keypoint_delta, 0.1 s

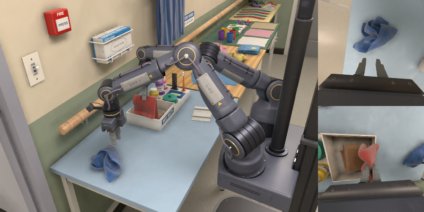R -101 668 1242, -7 98 -18, -34 -19 -92, 8. L -205 679 911, 1 100 0, 29 0 96, 28. Base. Camera 830, -2 50 86, 100 4 0

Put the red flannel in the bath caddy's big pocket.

R504508509498499491501500500
